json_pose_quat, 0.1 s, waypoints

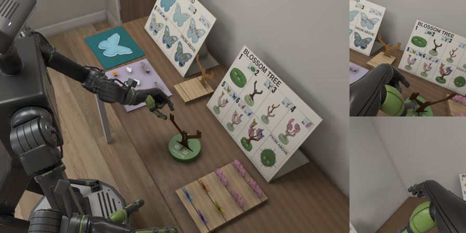R 278 -575 408, 90 24 -35, 35 -89 29, 96, tips 15 -12 123, 21 106 124, 4 106 125, -13 107 122, -28 104 102. L 463 -92 162, 51 -60 -61, -74 -67 4, 19, tips 15 -23 124, 15 -71 125, 7 -43 74, -10 -40 66, -21 -39 59. Base. Camera 207 -916 1144, 21 62 -76, 94 -33 0
{"right": {"position": [0.278, -0.575, 0.408], "rotation": [0.014, 0.789, 0.233, 0.568], "gripper": 0.096, "thumb": [0.015, -0.012, 0.123], "index": [0.021, 0.106, 0.124], "middle": [0.004, 0.106, 0.125], "ring": [-0.013, 0.107, 0.122], "little": [-0.028, 0.104, 0.102]}, "left": {"position": [0.463, -0.092, 0.162], "rotation": [0.194, 0.823, -0.358, 0.395], "gripper": 0.019, "thumb": [0.015, -0.023, 0.124], "index": [0.015, -0.071, 0.125], "middle": [0.007, -0.043, 0.074], "ring": [-0.010, -0.040, 0.066], "little": [-0.021, -0.039, 0.059]}, "base": [0.000, 0.000, 0.000]}

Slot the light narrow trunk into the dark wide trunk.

{"right": {"position": [0.279, -0.574, 0.408], "rotation": [0.015, 0.789, 0.234, 0.568]}, "left": {"position": [0.480, -0.062, 0.179], "rotation": [0.192, 0.824, -0.357, 0.397], "gripper": 0.018, "middle": [0.006, -0.043, 0.073], "ring": [-0.010, -0.041, 0.064], "little": [-0.020, -0.039, 0.059]}}
